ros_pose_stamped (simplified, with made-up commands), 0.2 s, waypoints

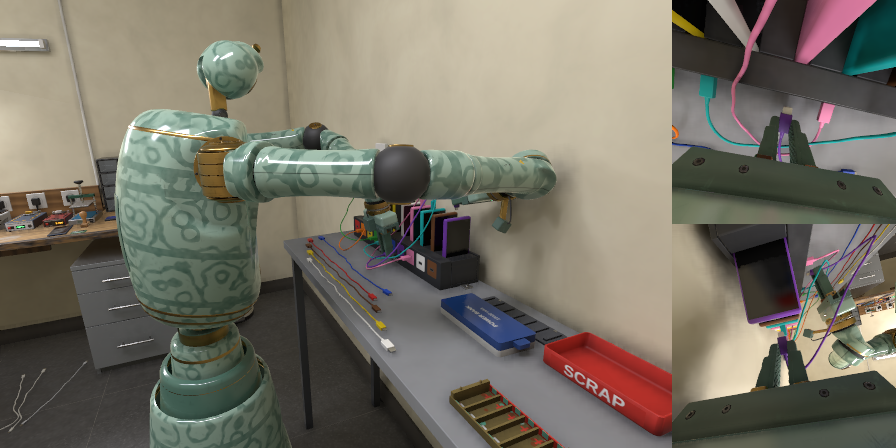R 615 -237 212, -1 92 -39, -100 0 0, 11. L 504 -77 51, 20 0 -98, 0 -100 0, 15. Base. Camera 35 -956 406, 33 91 -26, 93 -35 -4
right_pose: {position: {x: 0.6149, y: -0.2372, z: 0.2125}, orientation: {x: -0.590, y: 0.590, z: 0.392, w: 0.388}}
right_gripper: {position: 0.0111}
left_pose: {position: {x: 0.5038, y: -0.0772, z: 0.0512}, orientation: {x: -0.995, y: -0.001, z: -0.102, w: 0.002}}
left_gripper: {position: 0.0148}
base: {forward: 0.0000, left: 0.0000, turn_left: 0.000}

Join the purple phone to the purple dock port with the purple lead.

right_pose: {position: {x: 0.6175, y: -0.2369, z: 0.1987}, orientation: {x: -0.590, y: 0.590, z: 0.393, w: 0.388}}
right_gripper: {position: 0.0003}
left_pose: {position: {x: 0.5157, y: -0.0764, z: 0.0515}, orientation: {x: -0.995, y: -0.001, z: -0.098, w: -0.003}}
left_gripper: {position: 0.0000}
base: {forward: 0.0001, left: 0.0000, turn_left: 0.000}
